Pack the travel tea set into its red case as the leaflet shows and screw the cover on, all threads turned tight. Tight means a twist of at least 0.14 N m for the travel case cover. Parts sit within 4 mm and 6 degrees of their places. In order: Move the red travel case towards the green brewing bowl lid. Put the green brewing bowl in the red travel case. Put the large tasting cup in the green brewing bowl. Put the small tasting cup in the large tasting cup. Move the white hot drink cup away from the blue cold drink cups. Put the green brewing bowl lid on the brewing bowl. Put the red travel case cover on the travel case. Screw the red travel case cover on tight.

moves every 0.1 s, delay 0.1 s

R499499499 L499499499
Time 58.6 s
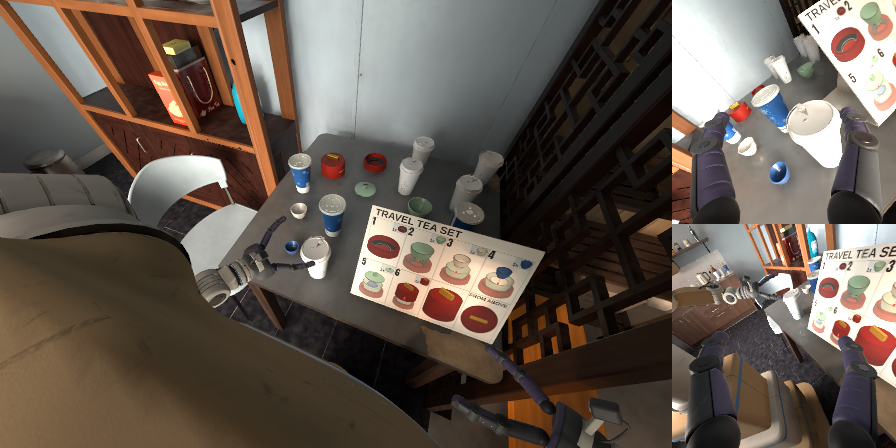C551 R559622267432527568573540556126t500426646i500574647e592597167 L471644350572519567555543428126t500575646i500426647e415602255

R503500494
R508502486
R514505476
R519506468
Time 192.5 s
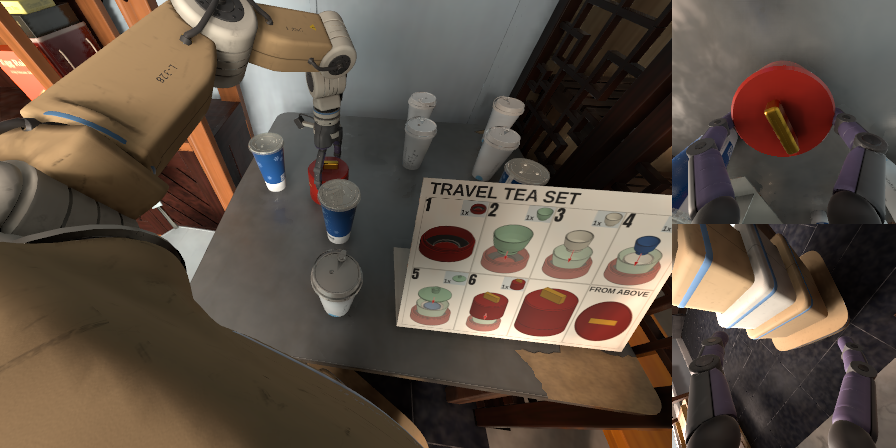C551 R577643217436575515574556537126t500426646i500574647e611572159 L494612387500600500556500583104t500560646i500439646e460525347

L497508500499552501500e504507501
L497508500499552500500e503505500
L497508500499552500500e502505501
L497508500500545501500e504507500
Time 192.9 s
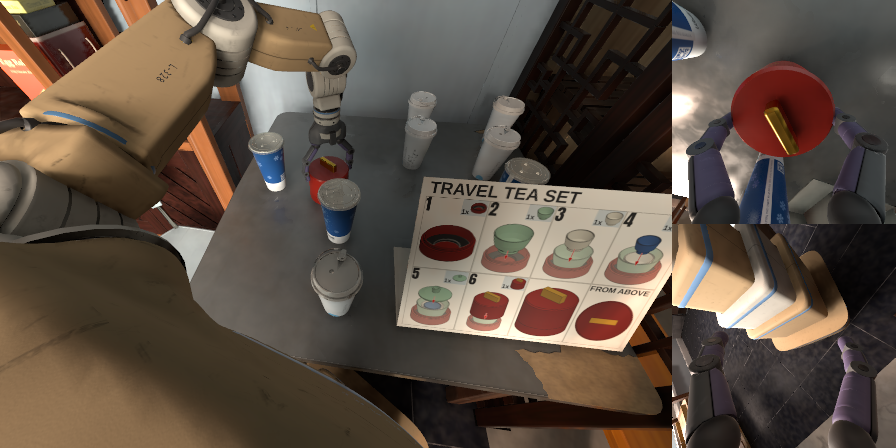C551 R577643217436575515574556537126t500426646i500574647e611572159 L494612387501600500598499522104t500560646i500439646e460526347

L497508499500536501500e503506500
L497508498500521501500
L497508498499509501500
hold
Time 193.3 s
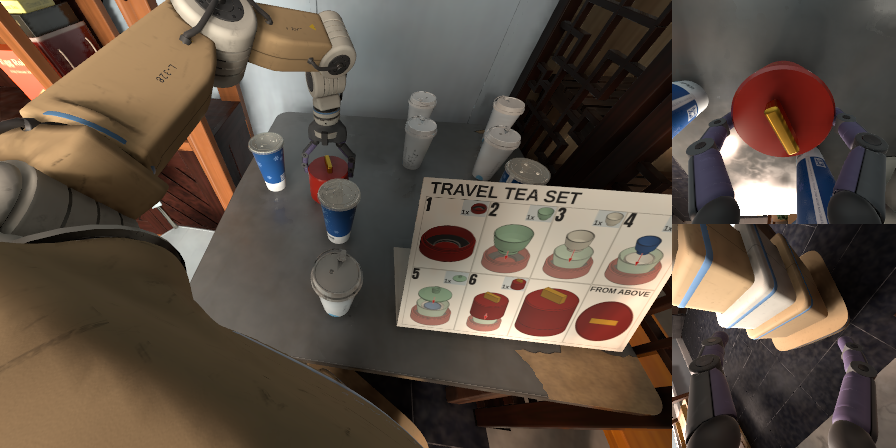C551 R577643217436575515574556537126t500426646i500574647e611572159 L494612387500600501598500481104t500560646i500439646e460526347

hold
Lt500472500i500544498
Lt500491501i500515502
Lt500501500i500499500
Lt500503500i500497500
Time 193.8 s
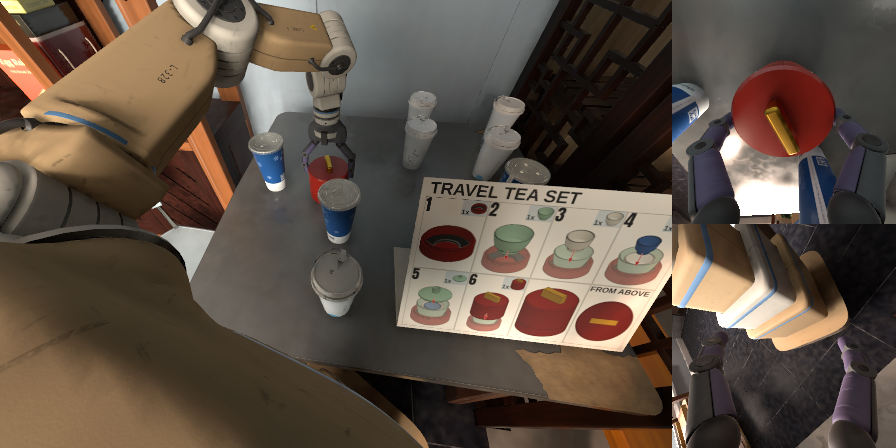C551 R577643217436575515574556537126t500426646i500574647e611572158 L494613387500600500598500480106t500561646i500438646e460526347

Lt500504500i500495500
Lt500508500i500491500
Lt500508500i500495500
Lt500504500
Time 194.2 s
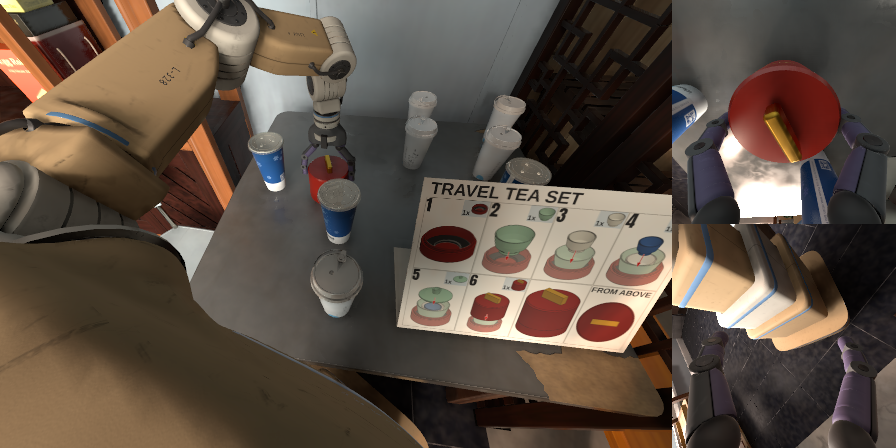C552 R577642217436575515574556537126t500426646i500574647e611572158 L494615386499600499598500479121t500569646i500431646e460526346

hold
Lt500498500
L499498499
L499491499
L499482499
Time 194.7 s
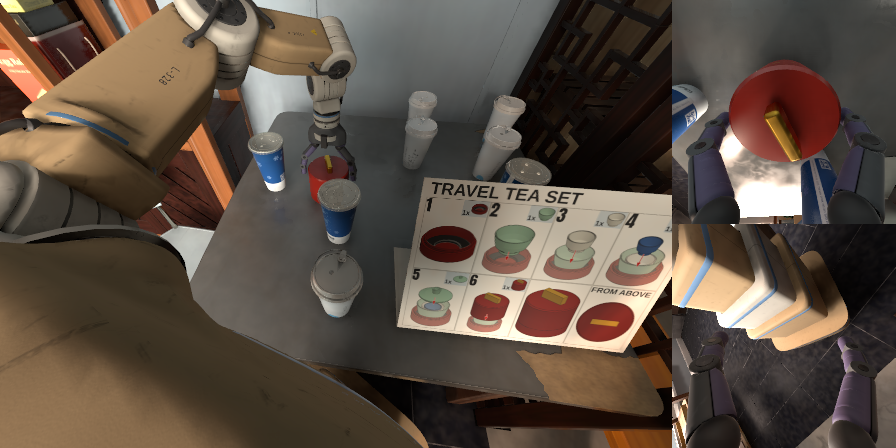C552 R577642217436575515574556537126t500426646i500574647e611572158 L494613386499600499598500479123t500570646i500431646e460526346

L499472499
L499465499
L499462498
L499462498
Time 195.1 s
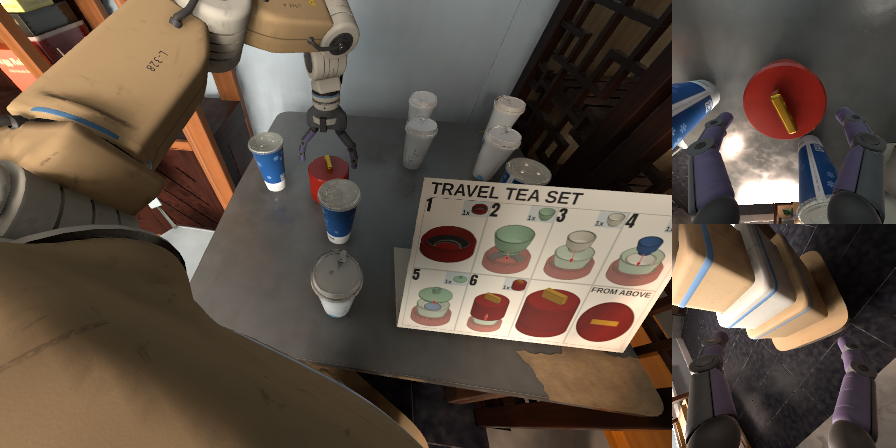C552 R577642217436575515574556537126t500426646i500574647e611572158 L494600386500600500598500479123t500570646i500431646e460518344

L499468499500500500500
L499476499
L498486499
L498495498
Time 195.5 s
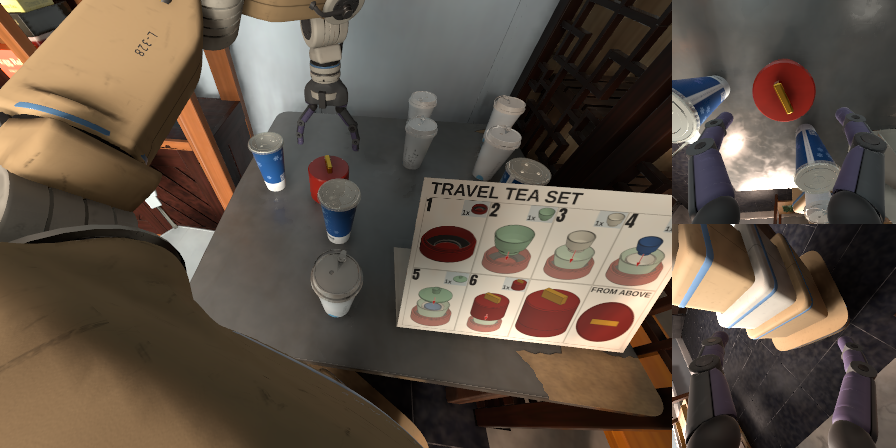C552 R577643217436575515574556537126t500426646i500574647e611572158 L494590387500600500598500479123t500570646i500431646e462513342

hold
hold
L499499499
hold
hold
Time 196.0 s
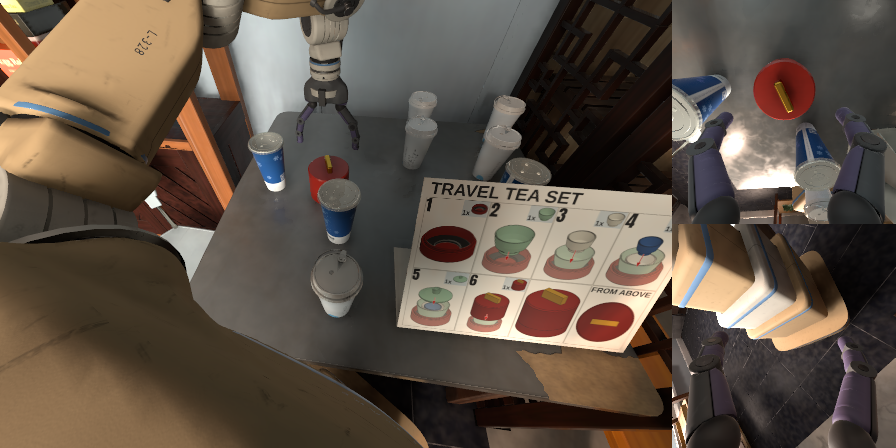C552 R577643217436575515574556537126t500426646i500574647e611572158 L494589386500600500598500479123t500570646i500431646e462513342

hold
hold
hold
hold
